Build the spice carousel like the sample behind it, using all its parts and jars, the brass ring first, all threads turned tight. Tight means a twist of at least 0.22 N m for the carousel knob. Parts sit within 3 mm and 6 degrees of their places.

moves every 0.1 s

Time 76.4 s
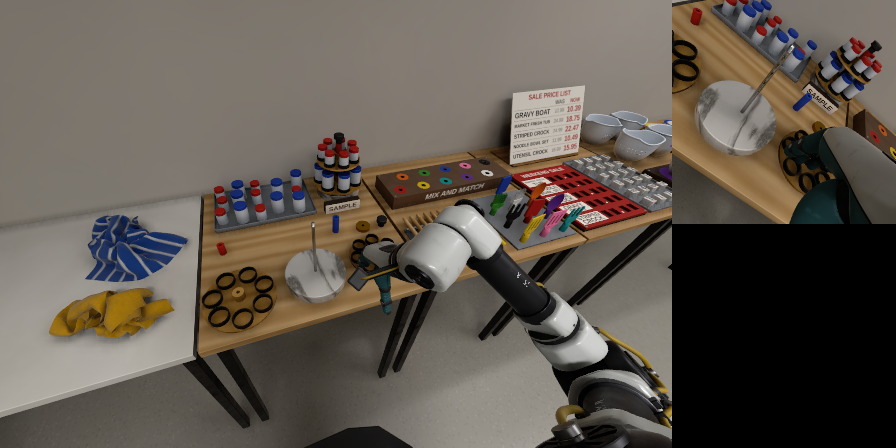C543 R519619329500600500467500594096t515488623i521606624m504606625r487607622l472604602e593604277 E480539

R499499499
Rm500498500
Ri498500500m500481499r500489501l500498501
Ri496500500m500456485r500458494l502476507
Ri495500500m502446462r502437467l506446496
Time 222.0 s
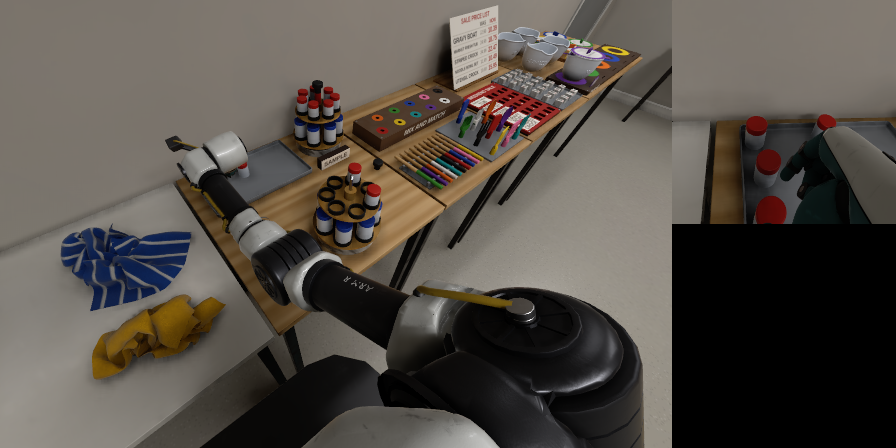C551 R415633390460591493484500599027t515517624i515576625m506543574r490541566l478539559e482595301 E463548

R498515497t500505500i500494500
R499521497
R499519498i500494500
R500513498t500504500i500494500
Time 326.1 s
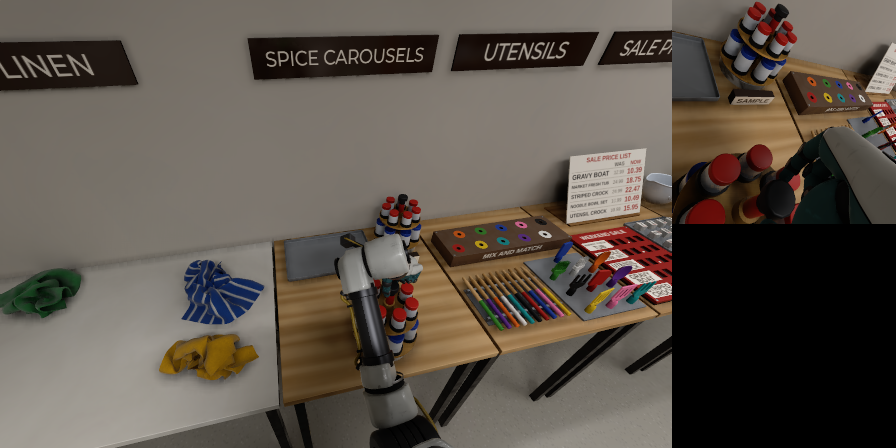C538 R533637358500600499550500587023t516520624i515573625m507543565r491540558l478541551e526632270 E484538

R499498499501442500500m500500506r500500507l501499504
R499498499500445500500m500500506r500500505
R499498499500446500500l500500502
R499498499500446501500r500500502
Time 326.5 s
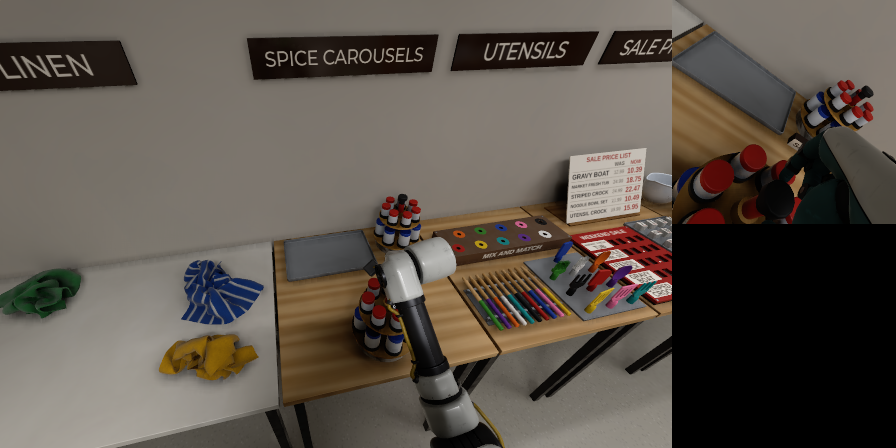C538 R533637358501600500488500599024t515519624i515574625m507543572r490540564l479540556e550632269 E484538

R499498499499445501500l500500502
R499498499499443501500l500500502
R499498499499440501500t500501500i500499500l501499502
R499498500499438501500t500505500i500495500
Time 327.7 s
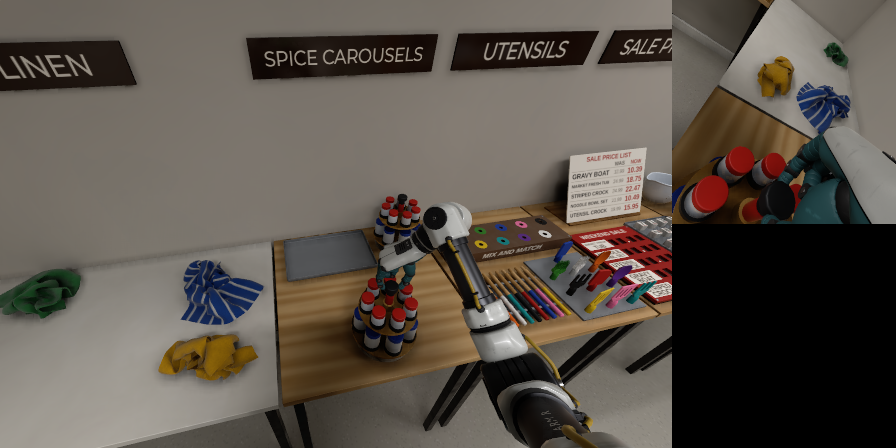C538 R532637357499600500400499499017t516524624i516568625m507543571r490540563l479539557e568616288 E484538

R500499499500546499500t500511498i501490498m500500497r500500497
R500498499500560500500t501511498m500500497r500500497l500500498
R500498499501563500500m500500497r500500497l500500498
R499499499501560500500
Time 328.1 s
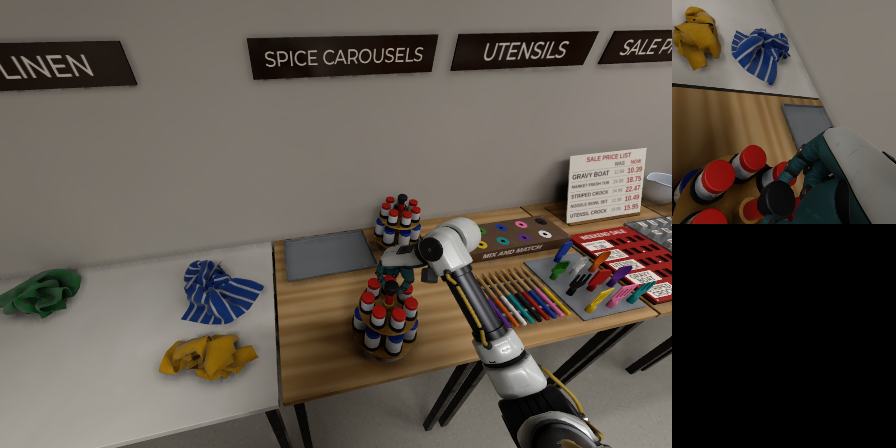C538 R532637358500600500421500561016t515525624i516569625m507543567r491540560l479540554e572622276 E484538

R499499499500558500500m500500497r500501498l500501498
R499499500500556500500
R499499500500555499500
R499499499500554499500t502510498m500501498r499501499l500501499
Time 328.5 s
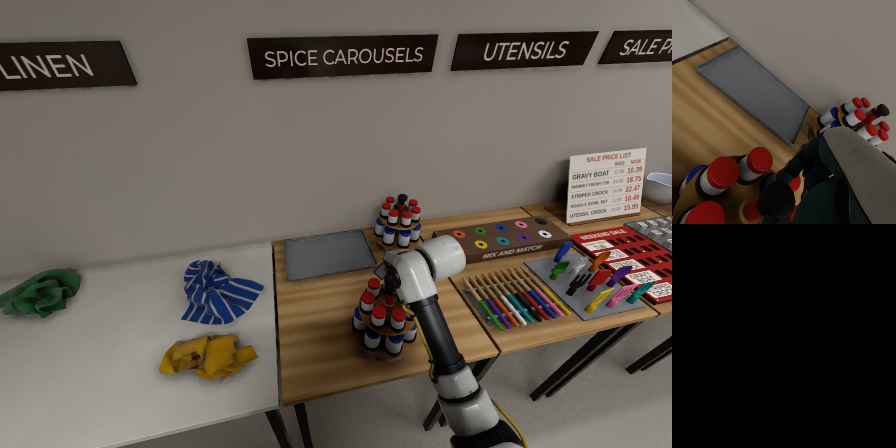C538 R533637358499600500473499596016t515524624i516569625m507543564r491541558l479541552e550632269 E484538

R499499499499555499500
R499499499499557499500
R499499499498560499500m500501500r500501499l500500499
R499499499499562499500
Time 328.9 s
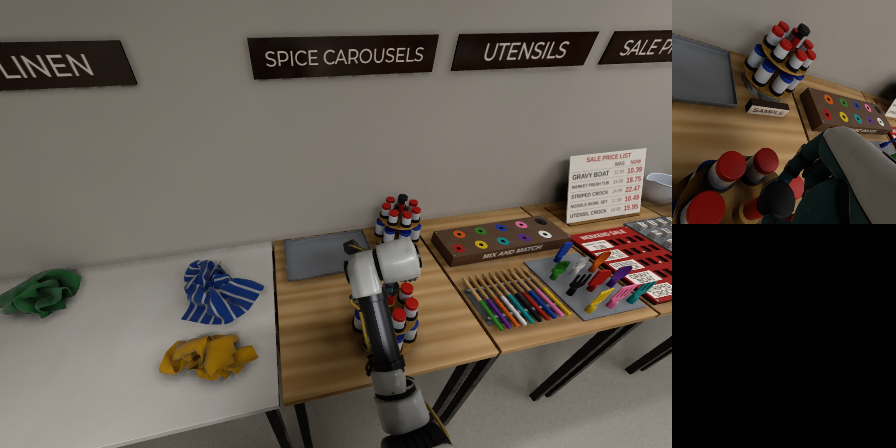C538 R533637358499600500553500585017t516525624i516569625m507544563r490542557l478542551e525632270 E484538

R499499499499563499500
R499499499499556499500t501507499i500493499
R499498499499537499500t500501500i500498500
R499498498499509499500t500498500i500501500
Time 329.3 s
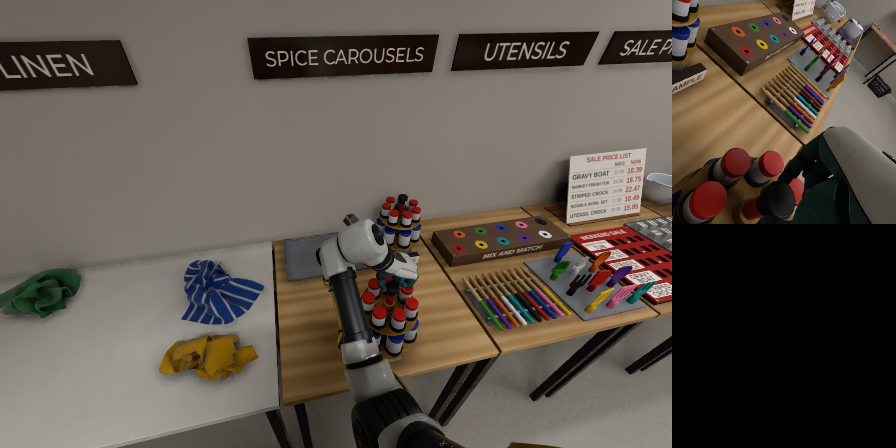C538 R533637357500600500595500531018t515524624i515569626m507545563r490542556l478542551e517625279 E484538

R499499498500476500500t500497500i500503500
R499499498500452500500t500497500i500503500
R499498498500439500500t500498500
R500497499501437500500m500499502r500499502l500500501
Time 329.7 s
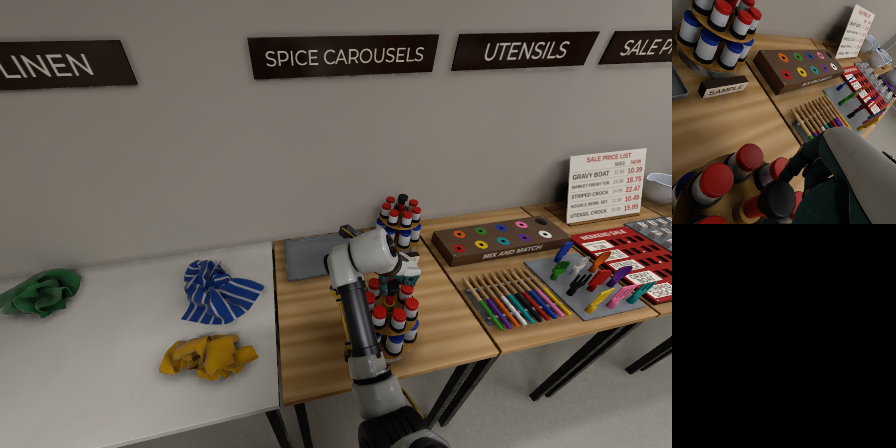C538 R533637357500600499570501571023t515521624i515573626m507545563r490542556l478542551e521630272 E484538

R500498500501440500500t500499500i500501500m500499504l500500503
R500499500501442500500m500500506r500499506l500499503
R499498499500443500500t500499500m500500506r500499504l501498505
R499498499500444501500m500500506l501499503
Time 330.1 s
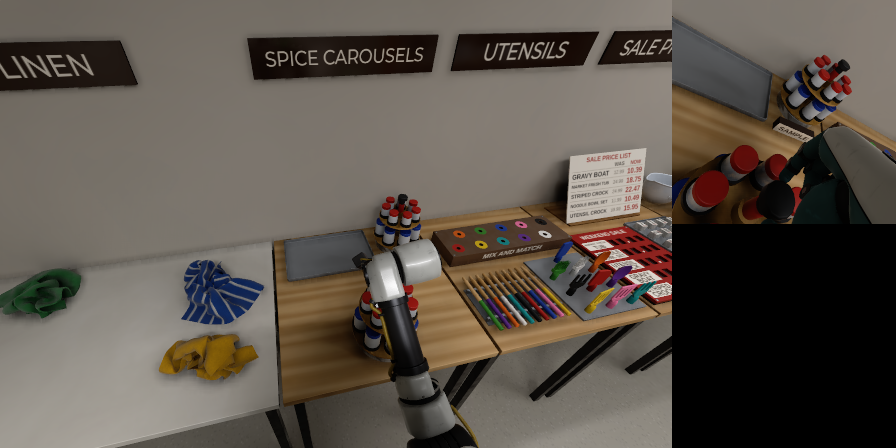C538 R533637358501600500501500600024t515520624i515574626m507544569r490541561l478540555e541633268 E484538

R498498499500446501500m500499505r500500502
R499498499500446501500r500500502l500500502
R499498499500445501500r500500502
R499498499499442501500r500500502l500500502
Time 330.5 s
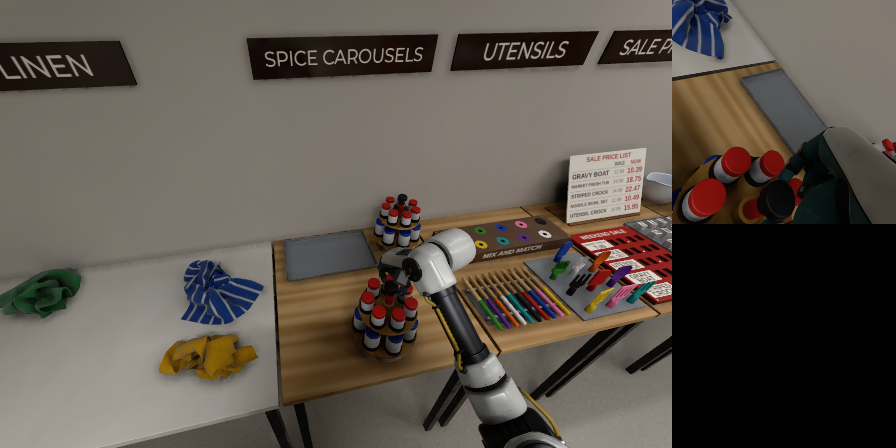C538 R532637357501600500436500577024t515520624i515574626m507543574r490540564l478540558e567626273 E484538

R499498500499439501500t500505500i500494500r500500502l501499502
R499498500499437501500r500500502
R499497500500445501500i500494500
R499497500500466501500t500499500i500498499
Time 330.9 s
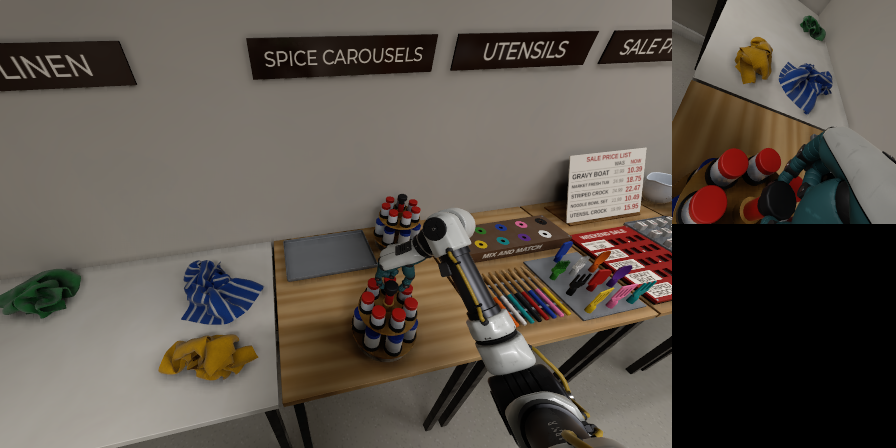C538 R532637357500600500400500509019t516523624i515570626m507543574r490540566l479539560e569617285 E484538

R500497500500495501500t499504499i500495499r500500499
R500498499500527500500t499510498i501491498m500500497r500500497l500500498
R500499498500550499500t499507499i500494499
R500499498500562500500t500505499i500496499m500500497r500500497l500500497
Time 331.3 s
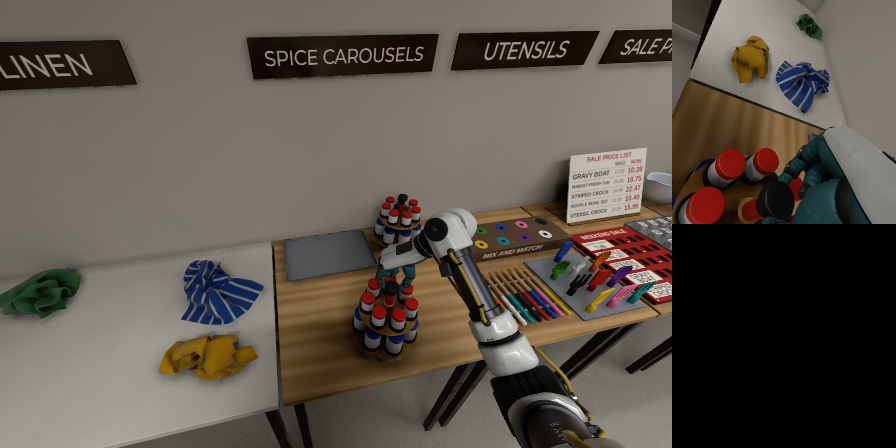C538 R533637357501600500404501529017t514523624i515569625m507543572r490540564l479539558e572619281 E484538

R499498498500562500500t502506499i501494499m500500497r500500497
R499498499500560500500i501492498m500500497r500500497l501501498
R499498499500557500500t503507499i501490498m500500497r500500497l501501498
R499499499500555499500t503508499i501489498m500500497r500500497l500501498
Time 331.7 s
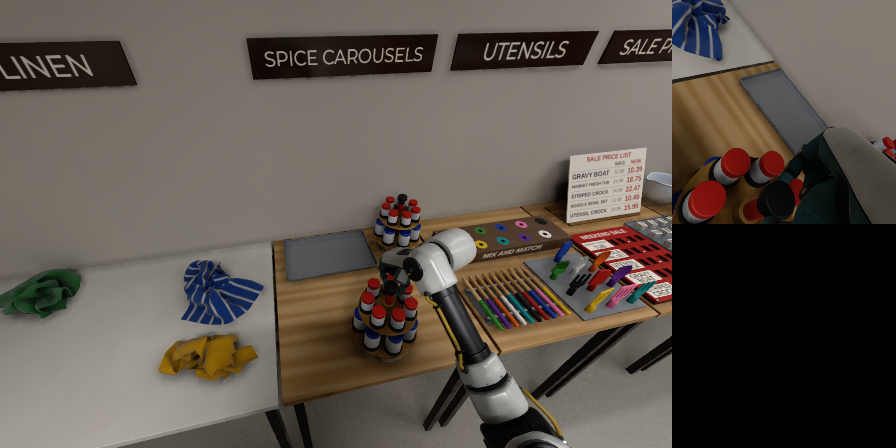C538 R532637357500600500444500583017t514524624i515569625m507543568r490540561l479540555e563628271 E484538

R499499499500554499500t502510498i501489497m500500497l500500498
R499499499500555499500i502489497m500500497r500501498l500500498
R499499499500557499500l500501498
R499499498499559499500m500501498r499501499
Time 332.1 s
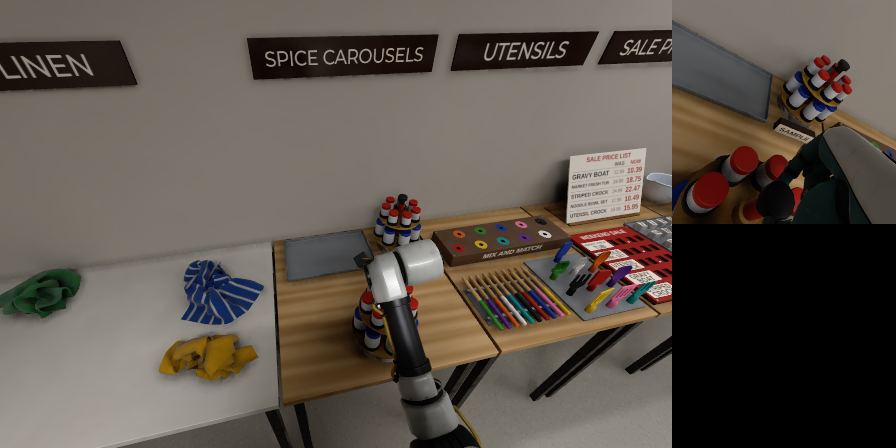C538 R533637358499600501520500598017t515524624i516568625m507543564r491541558l479540552e535634268 E484538

R498499498499561499500
R498499499499563499500t502510498m500501499r500501499l500501499
R498499499499564499500
R498498499499553499500t501506499i500494499
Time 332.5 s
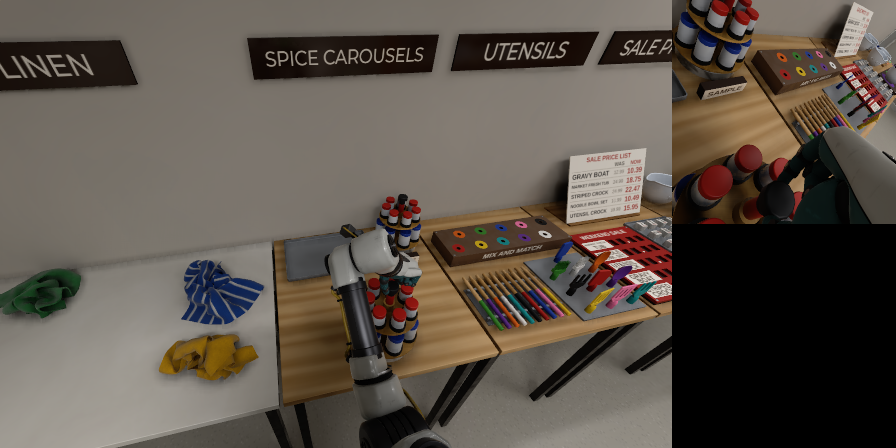C538 R533637358499600501584501554017t515524624i516569625m507545563r490542557l478542551e519628275 E484538

R498498499499533499500t500501500i500499500r500499501l500499501
Rt500498500i500502500
Rt501496500i501504500
Ri500503500
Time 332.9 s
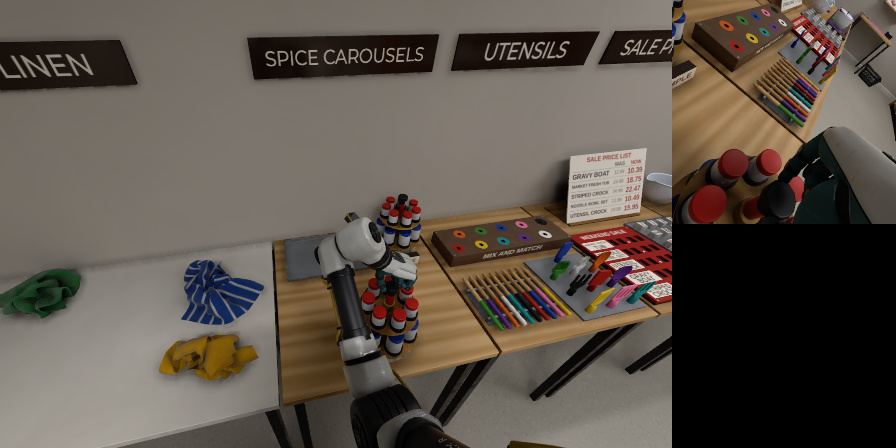C538 R533637357500600500596500528021t514522624i516572625m507545563r490541557l478541552e516625279 E484538

hold
Rm500499505r500500502l500500502
R499498499500497500500i499501500m500500506r499501505
R499499499500479500500t500499500m499500506l501499505
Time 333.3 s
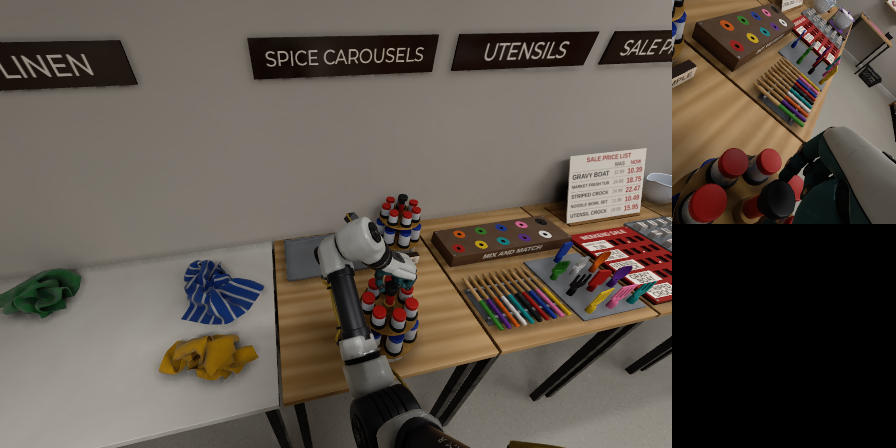C538 R533637358500600500596500528023t515520624i516573626m507544566r490541559l478541553e516625279 E484538

R499499499500458500500m499500506r500500504
R500499498500442500500m500499505l501499503
R500497498501438500500m500500502r500500502l500499502
R500498498501438500500m500500502r500500502
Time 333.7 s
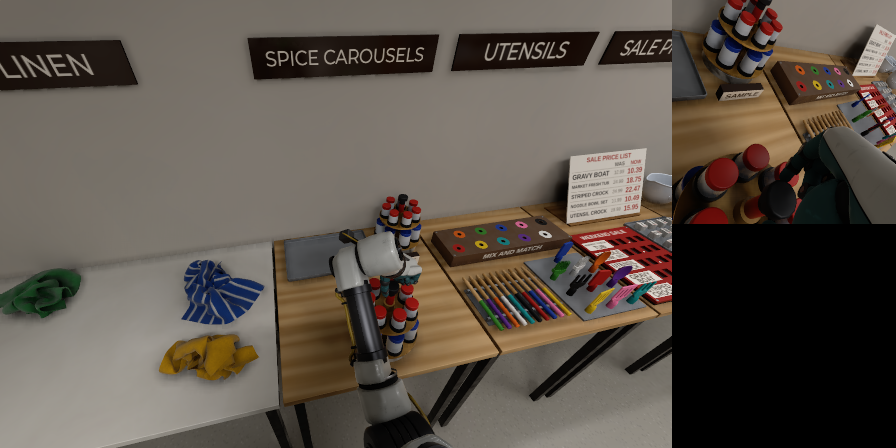C538 R533638358500600499568501574024t515519624i515574626m506543573r490541564l479539558e523631271 E484538

R499498499501441500500m500500501l500500501
R499498499501443500500r500499501
R499498500500445500500
R499498499500446500500
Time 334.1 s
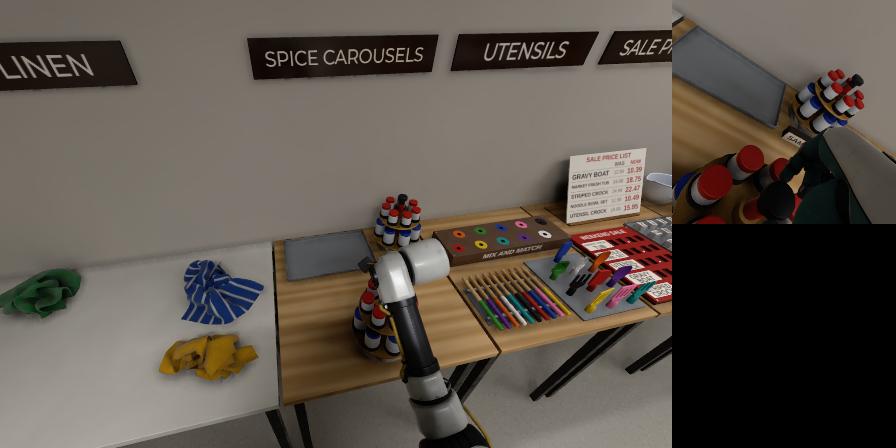C538 R533637358501600500498500600024t515519624i515574626m506543574r490541566l478539559e546633269 E484538

R499499499500446501500
R499499499499445501500
R500499499499442501500
R500498499499439501500t500505500i500494500
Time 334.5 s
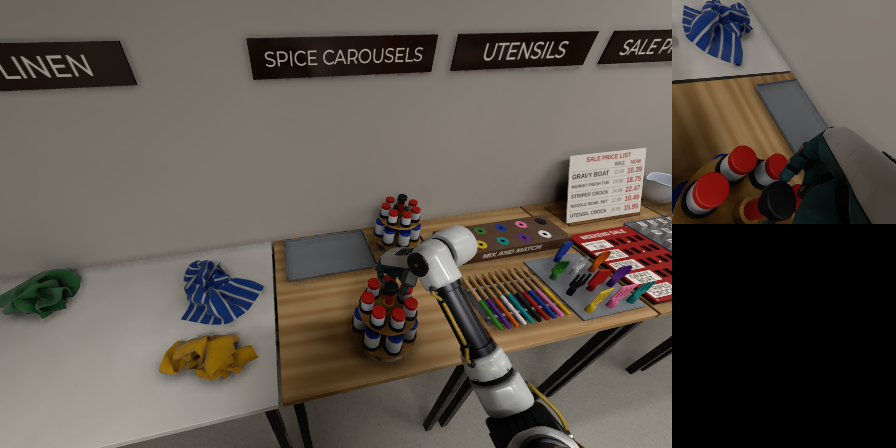C538 R532638357501600500426501567024t515519624i515574626m506543574r490540566l478539559e570624274 E484538

R500498500499438501500
R499497500500440501500i500494500
R499497500500459501500t500500501i500499499
R499498500500485501500t500503500i500495499
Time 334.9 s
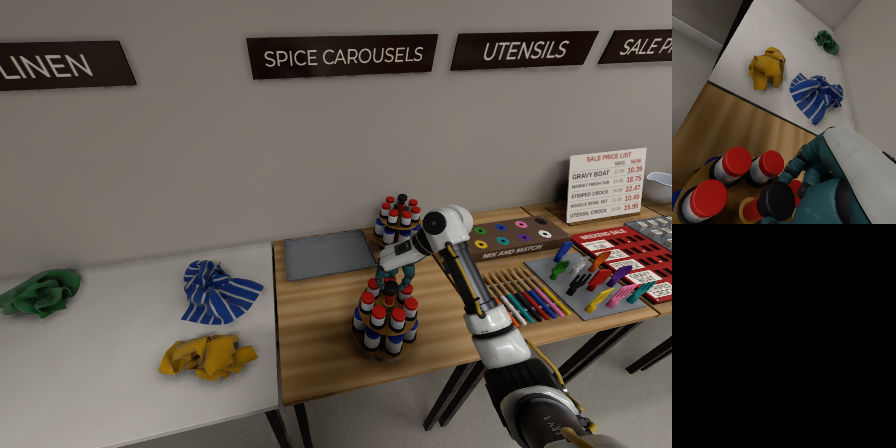C538 R532637357500600501400500501020t515522625i515570626m506543574r490540566l478539559e569617287 E484538

R500499499499519500500t500509498i501492498m500500497r500500498l501500498
R500499498500544500500t500513497i501489498r500500497
R500498498500559500500m500500497r500500497l501501497
R499498498500562500500t502512498i501489498m500500497r500500497
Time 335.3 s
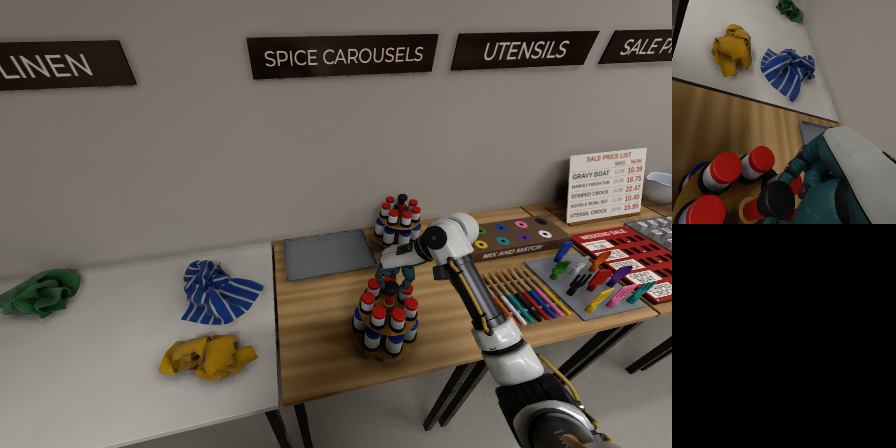C538 R532637357500600500409500542017t513524624i515569625m506543571r490540563l479539557e573620279 E484538

R499498499500561500500i502488497m500500497r500500497l501500498
R499498499500559499500t504511498m500500497r500500497l500500498
R499498499501556499500m500500497r500500497l500500498
R498499499500555499500
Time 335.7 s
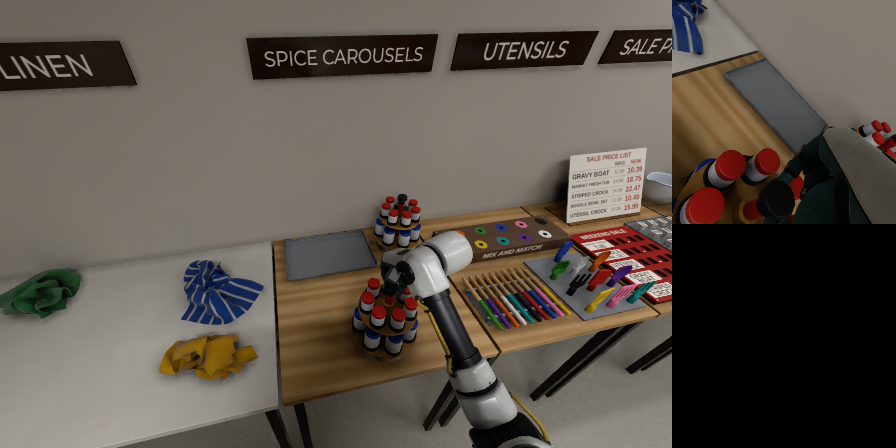C538 R532637358500600500462500593017t514524624i515568625m507544567r490540560l479540554e558630270 E484538

R498499499500555499500m500500497r500501497l500501498
R498498499500556499500
R499498499500557499500
R498499499499560499500m500501498r500501499l500501499
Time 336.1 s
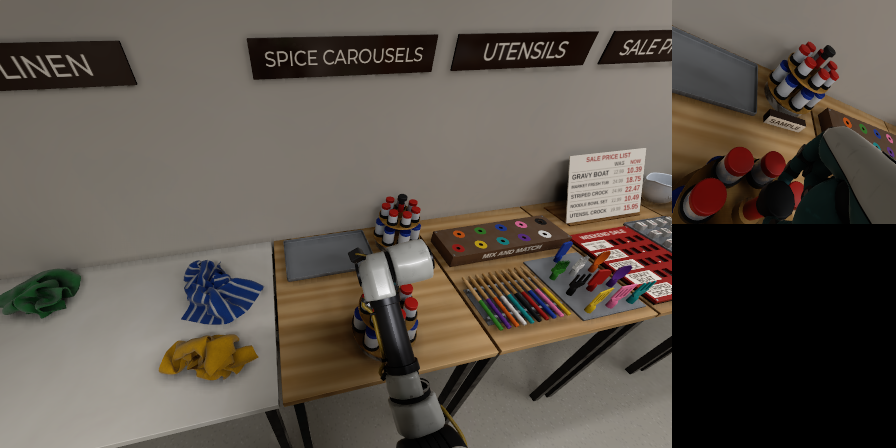C538 R533637358499600500533500594017t514524624i515569625m507544564r490541557l478541552e530633268 E484538

R498499499499562499500
R498498499499564499500
R498498499500559499500t503508498i501492498
R498498499500539499500t501502500i500498500
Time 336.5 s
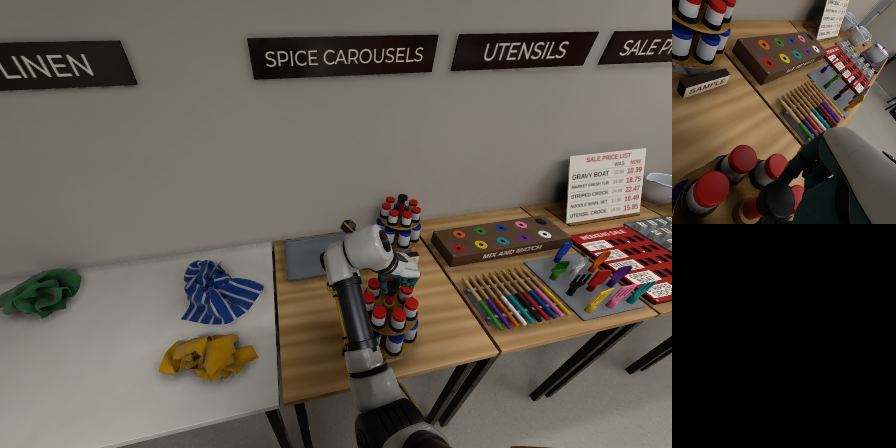C538 R533638358499600500586501551018t514524624i515569625m507545563r490542556l478542551e517627277 E484538

R498498499500518499500t500499500i500501500m500500501
Rt500497500i500503500
Rt500495500i500504500
hold
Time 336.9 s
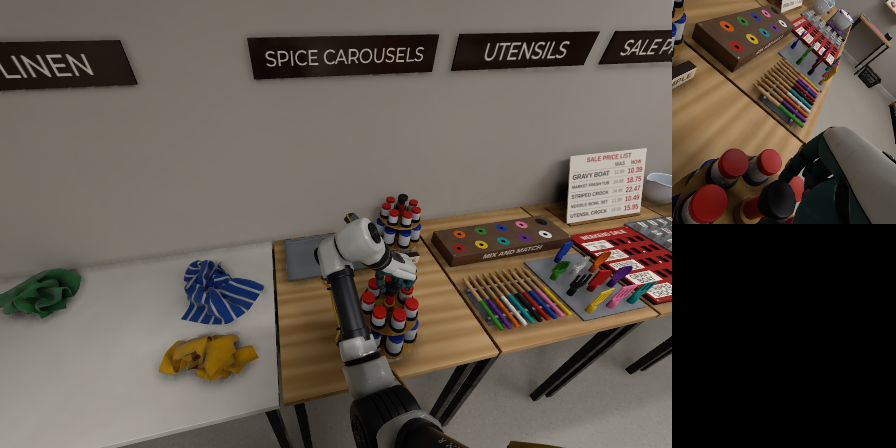C538 R533638357500600500596500528023t514521624i515572625m507545563r490542556l478542551e516625279 E484538

Rt501498500m500499502r500499502l500499501
Rm500499506r500497503l500500503
R499498499500487500500m500499507r500499506l500499504
R499498499500467500500m500500506r500500504
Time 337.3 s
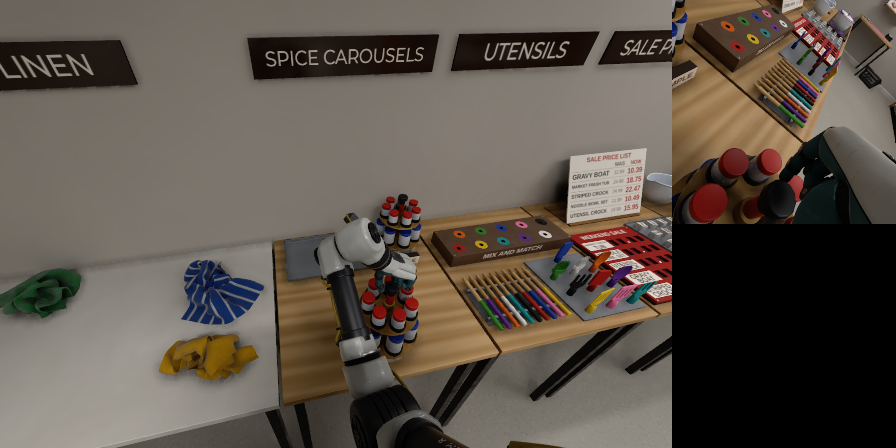C538 R533637358500600500595500532025t515519624i515574626m507543569r490539560l478541554e516625279 E484538

R499499498500450500500m500500505r500500503l501498504
R500499498500443500500r500500502
R500498498500442500500r500500502l501499503
R500498499501442500500r500500502l500500502
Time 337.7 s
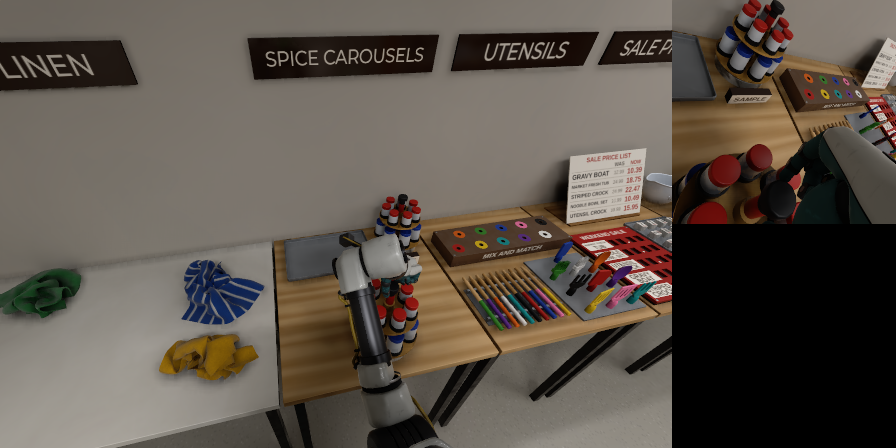C538 R533638358500600499553501585025t515519624i515574626m507543574r490540564l479539558e525632270 E484538

R500498499501443500500r500500502
R499498499500444500500
R499498499500445500500
R499498499500446501500
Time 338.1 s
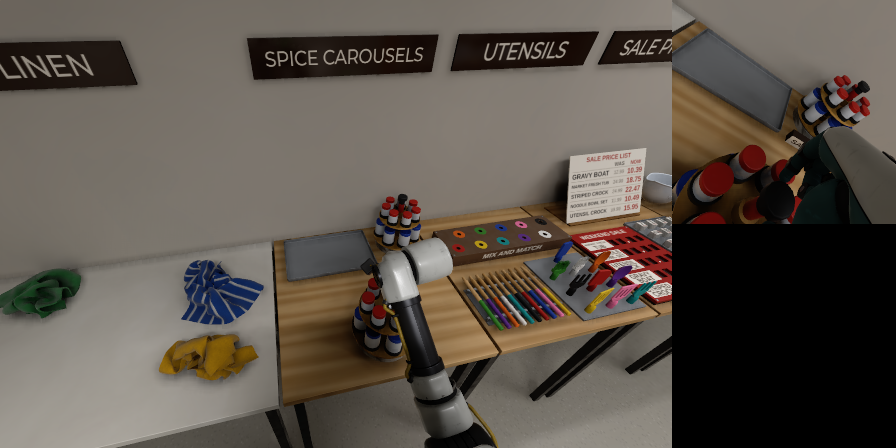C538 R533637358501600500483500599025t515519624i515574626m507543574r490540566l479539559e548633269 E484538

R499499499499447501500
R499499499499445501500
R499499499499444501500t501506500i500495500
R500498500500443501500
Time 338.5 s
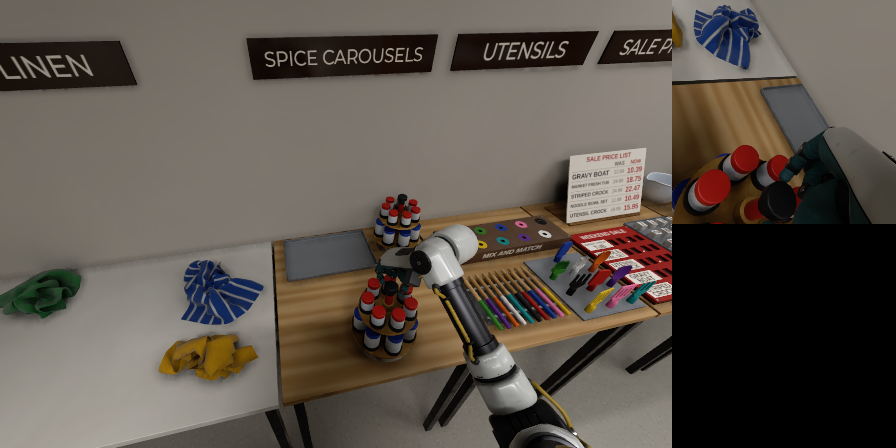C538 R532638357501600500423501563023t515520624i515573626m507543574r490540566l479539559e571623275 E484538

R500498500500450501500t500505500i500494500
R500498501500469501500t500499500i500494500
R499498500t499504499i500495499
Rt500519495i502483495m500500498r500501498l500500498
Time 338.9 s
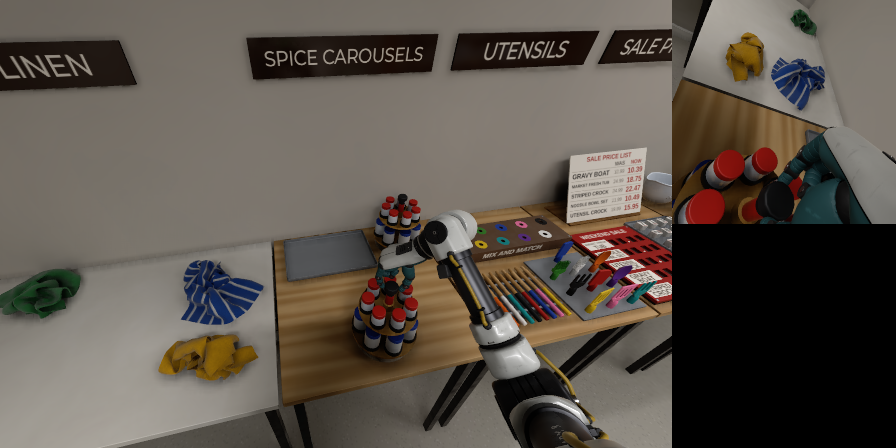C538 R532638357500600501403500523019t516522625i515569626m507543574r490540566l479539559e572618282 E484538

R500498498500508500500t502532489i505472489m500500497r500500497
R500498499500526500500t503536486i506468486m500500497l501500497
R500498499500542500500t503536486i504467485m500500497r500500497
R499498498500552500500t505535487m500500497r500500497l501501498
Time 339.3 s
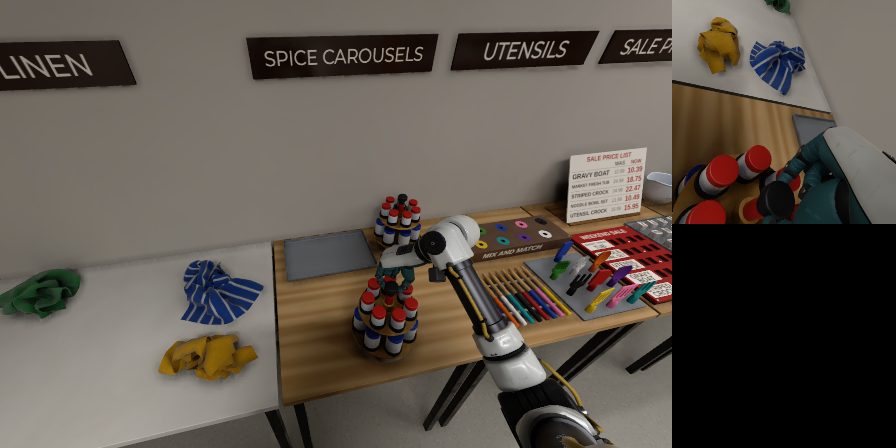C538 R532638357500600500412500548015t514525624i516567625m507543570r491540562l479539556e573620277 E484538

R499498499500554500500m500500497r500500497l501501498
R499498499500554500500t508535487m500500497r500500497l500500498
R499498499500550499500m500500497l500500498
R499498499500543499500t510535486m500500497r499501498l500500498
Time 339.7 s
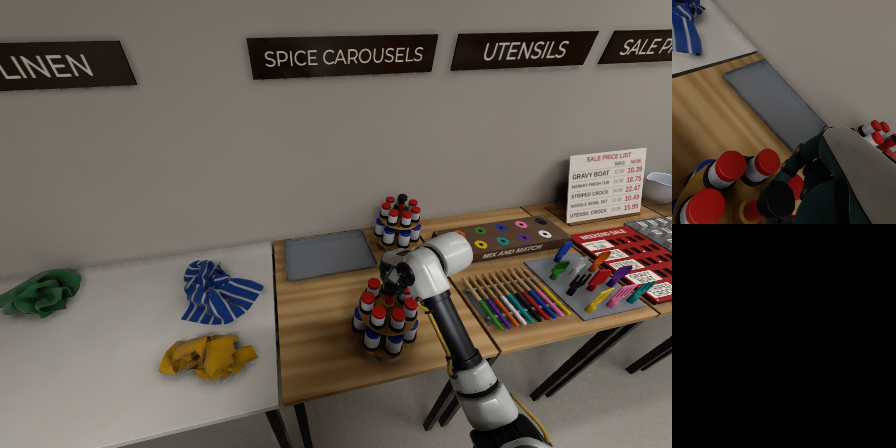C538 R532638358499600500462499593015t511525624i519567625m507543566r491540559l479540554e559630269 E484538

R499498499500536499500
R499498499500530499500t511535486m500501498r500501498l500501498
R499498499499526499500
R498498499499523499500
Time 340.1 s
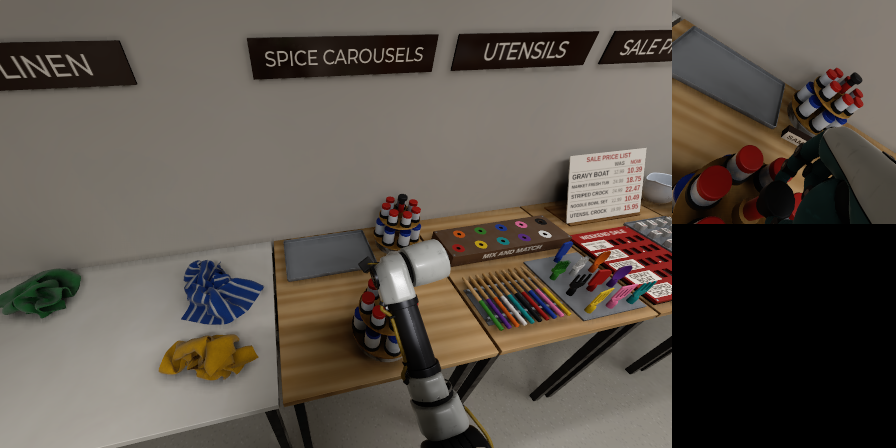C538 R533638358499600500503500600015t512525624i519567625m507544563r490541557l479541551e541634268 E484538

R498498499499521499500t512535486i502467485m500501499r499502499l500501499
R498498499500520499500
R498498499500518499500
R498498498500516500500i504468486
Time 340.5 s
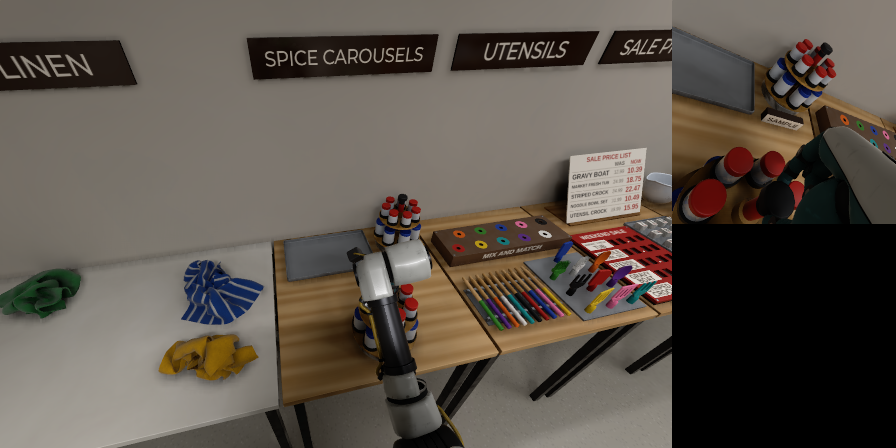C538 R533638358500600500529500596016t515525624i516567625m507545563r490543556l478542551e531633268 E484538

R498498498499515500500
R498498499499515500500
R498498499500514500500
R498498499500513500500
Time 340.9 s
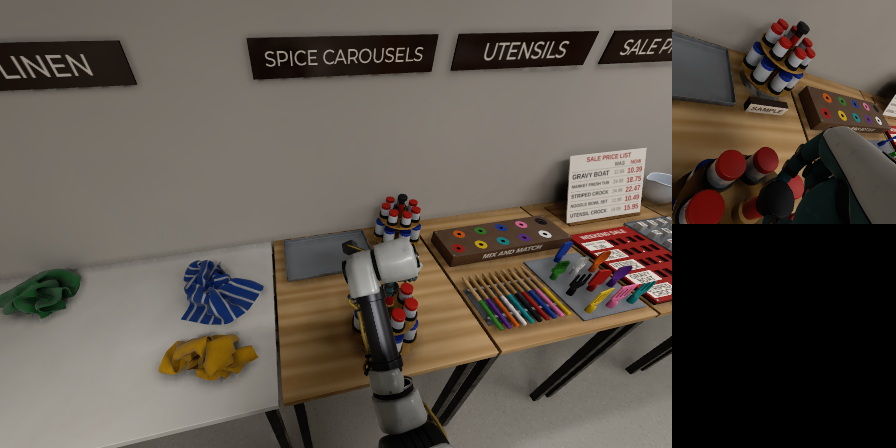C538 R533638357500600500547500588016t515525624i518568625m507545562r490543556l478542551e526632269 E484538

R498498499500512500500
R498498499499512499500t511535486i503467486
R498498499499511500500
R498498499500511500500
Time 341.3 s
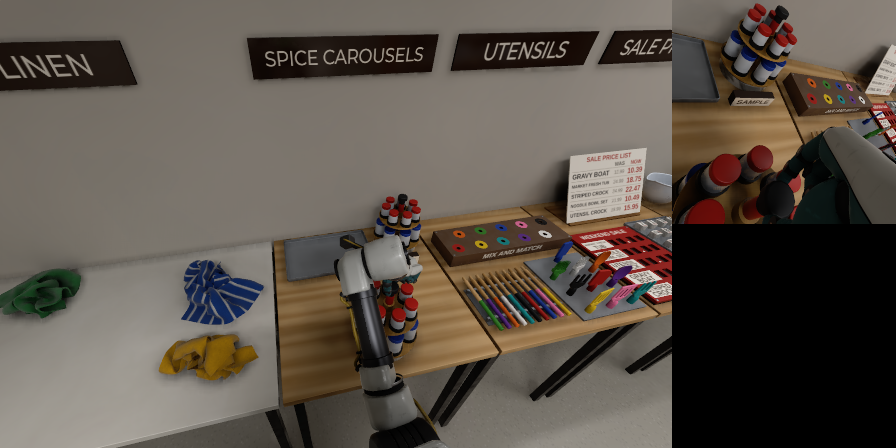C538 R533638357500600500559500580016t515525624i516568625m507545562r490543556l478542551e523631270 E484538

R498498499500511500500
R498498499500511500500
R498498499500511500500
R498498499500510500500
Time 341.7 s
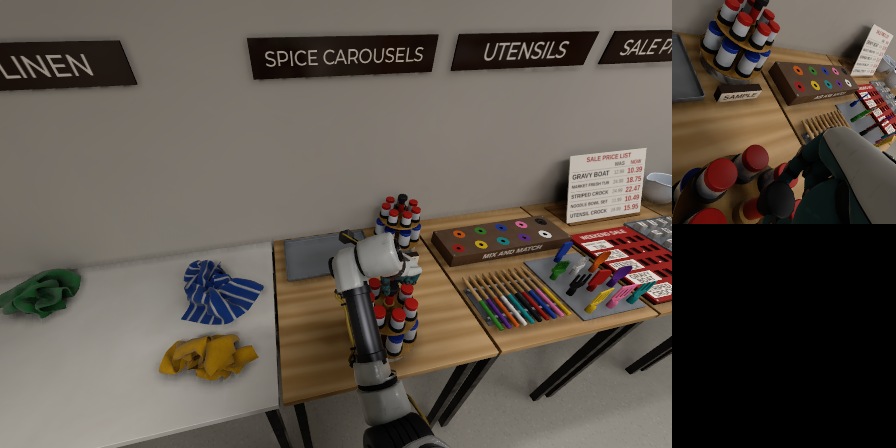C538 R533638358500600500570500572016t515525624i516568625m507545562r490543556l478542551e520630271 E484538

R498498499500510500500t512535485i505468486
R498498499499509500500
R498498499499508500500
hold
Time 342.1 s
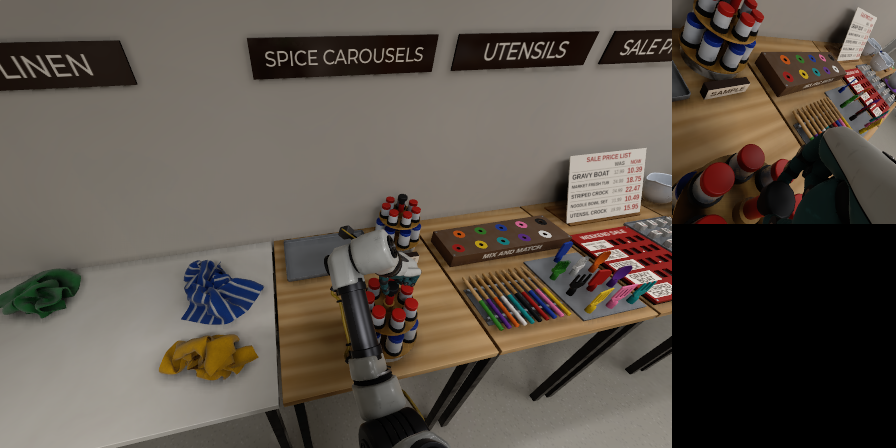C538 R533638358500600500577500564016t514525624i516568625m507545562r490543556l478542551e519629273 E484538

hold
hold
R499498499500503500500
R499498499500505500500
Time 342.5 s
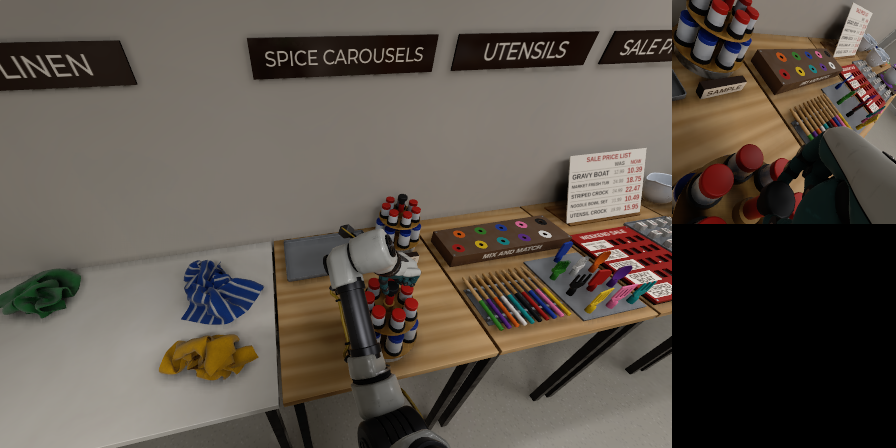C538 R533638358500600500578500562016t514525624i516568625m507545562r490543556l478542551e519629273 E484538

R498498499500506500500
R498498499500506500500
R499498499500505500500
R499498499500505500500t514535486
